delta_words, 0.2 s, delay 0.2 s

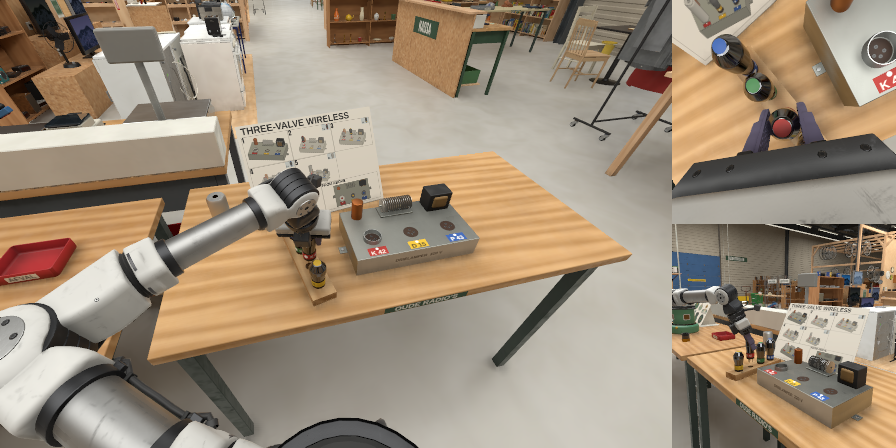R -64 478 476, 2 91 42, 100 0 -5, 36. Base. Head 6 42. Camera 590, 0 67 74, 100 0 0

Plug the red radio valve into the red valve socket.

R right 63 up 58 away 21 ccw 16 close 35 B500500500
